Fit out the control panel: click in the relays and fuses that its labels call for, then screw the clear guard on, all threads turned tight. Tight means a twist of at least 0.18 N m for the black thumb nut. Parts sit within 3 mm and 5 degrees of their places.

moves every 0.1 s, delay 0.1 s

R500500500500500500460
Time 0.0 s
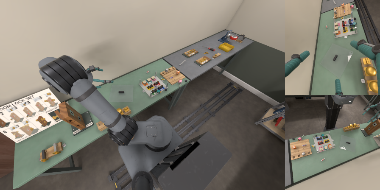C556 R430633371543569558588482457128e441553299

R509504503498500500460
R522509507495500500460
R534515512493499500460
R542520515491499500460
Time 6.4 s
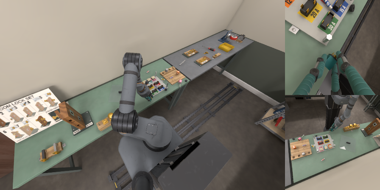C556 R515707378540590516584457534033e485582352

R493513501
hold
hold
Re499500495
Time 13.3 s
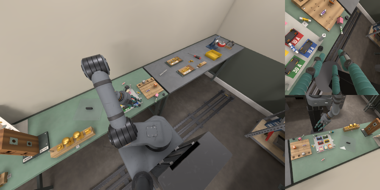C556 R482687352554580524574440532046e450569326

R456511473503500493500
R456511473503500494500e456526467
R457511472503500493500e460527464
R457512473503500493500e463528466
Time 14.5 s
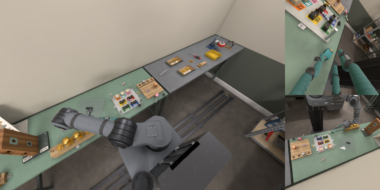C556 R427707323576556532552417522046e406616290

R497505504
R499501503
hold
R501500502
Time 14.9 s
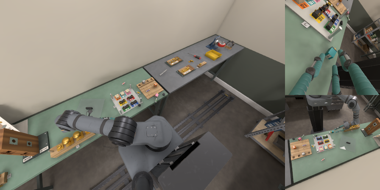C556 R425709324576556533552417522046e406623291

R507505505
R514510509501501500500
R517512510
R515511508
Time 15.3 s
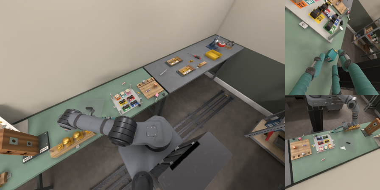C556 R430712326576556533552417521046e406623292

R512509505
R509506503
R505504502
R501502501500500501460
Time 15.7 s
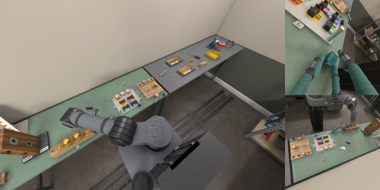C556 R434716328576556533552417521046e407624295

R500500501500500500460
R500500502500500500460
R500500501500500500460
hold
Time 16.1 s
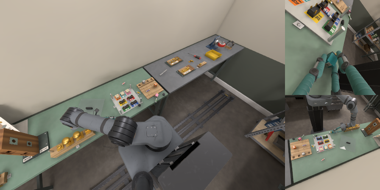C556 R435716329576556533552417521034e407624295

R500500499
hold
hold
R500497500
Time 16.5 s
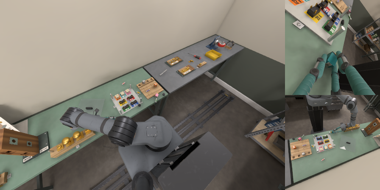C556 R435716329576556533552417521033e407624295

R500495500
R500492500
R500491500
R500494500
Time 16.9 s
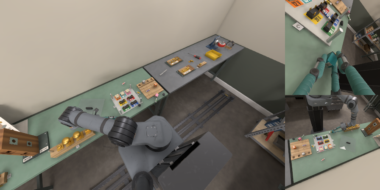C556 R434713329576556533552417521033e407622295

hold
hold
hold
hold
hold
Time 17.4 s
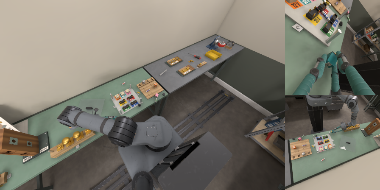C556 R434712329576556533552417521033e407620295

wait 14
R499488503504506502500
R497476508508513505500
R496470513512521507500
R496471516516527508500
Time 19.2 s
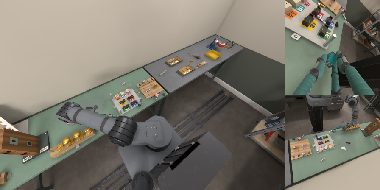C556 R434705331577558527558419507033e407615298

R496477517518530507500
R495483517518531506500
R495490517518531505500
R496494517518531504500e511512528
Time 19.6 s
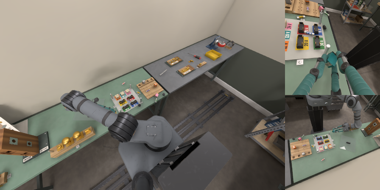C556 R431696338578562507559431458033e411610311

R497498517518531503500
R497500516518531503500
R497501516518531502500
R497501517518531501500
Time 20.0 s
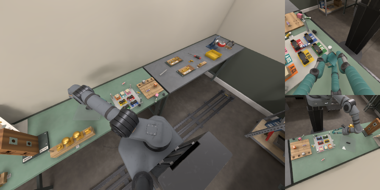C556 R430695346574566488531451419033e416615324

R498501517517532500500
R499501517517532499500
R500501517516533498500
R500501516515533497500
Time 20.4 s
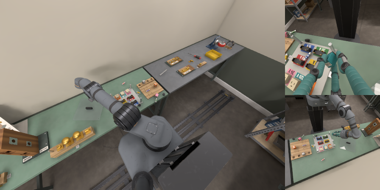C556 R429695353564571472486475404033e423621336

R501501516514533497500
R502500516514533496500
R503500515513533495500e527505530
R503501514512533494500e526501528
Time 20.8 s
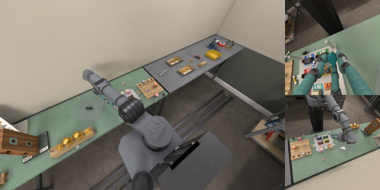C556 R430695360551576458439498421033e432626349

R503501515511533494500e521500520
R502500515510532494500e518499518
R501500513509529494500e514492516
R501500513507526494500e513496512
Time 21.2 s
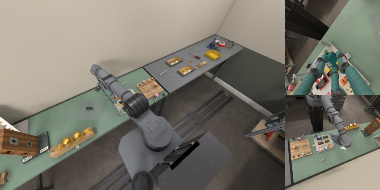C556 R431696366535579449409515460033e442627359

R501501512506524494500e514504511
R502501512505526493500e518502515
R501500514505529492500e521497515
R502500517505531492500e519497513
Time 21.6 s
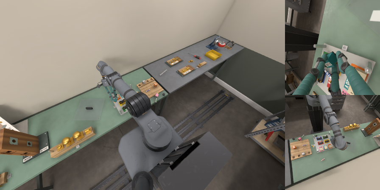C556 R432696371522580445404527500033e449626364

R502500518505533491500e520488516
R502500517504534490500e524476517
R504501517503536490500e526471517
R505500518503537491500
